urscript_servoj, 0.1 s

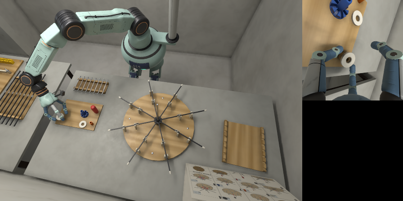R joints 45 53 67 53 64 -70, 530 -342 62, 44 43 -79, 89 -17 41, 75, tips 0 -36 148, 51 29 147, -36 21 147. Torso joints 203. Base. Camera 794 286 929, -46 -14 -88, -19 98 -5
servoj([0.7825, 0.9209, 1.1766, 0.9176, 1.1157, -1.2169])
rq_move(121)
set_thumb([0.000, -0.036, 0.148])
set_index([0.051, 0.029, 0.147])
set_middle([-0.036, 0.021, 0.147])
set_torso([0.203])
set_base([0.000, 0.000, 0.0000])

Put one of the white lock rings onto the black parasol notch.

rq_move(127)
set_thumb([0.000, -0.028, 0.148])
set_index([0.053, 0.031, 0.148])
set_middle([-0.036, 0.020, 0.147])
